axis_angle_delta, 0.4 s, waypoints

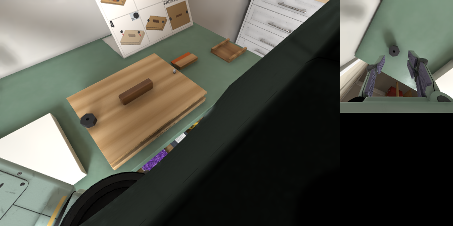R 854 198 91, -1 -1 -100, -80 -60 1, 57. Base. Head -41 56. Camera 210 -47 419, 42 -37 -83, -66 -75 0

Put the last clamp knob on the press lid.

position: 0.6 0.2 -0.7; rotation: 0.15 -0.12 0.98 2.8
base: 0.0 0.0 0.0
